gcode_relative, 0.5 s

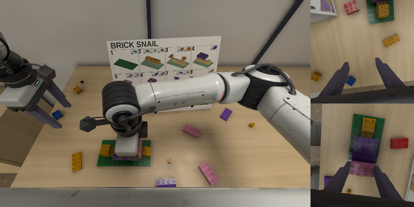R 286 65 66, 0 1 -100, 100 0 0, 62. L 378 319 129, 0 0 -100, -100 0 0, 71. Base. Head 0 54. Camera 140 -1 522, 58 0 -81, 0 -100 0

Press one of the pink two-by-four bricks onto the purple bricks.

T1 G91 G1 X0.1 Y-0.3 Z24.7 A0.0 B0.0 C0.0 S52.7
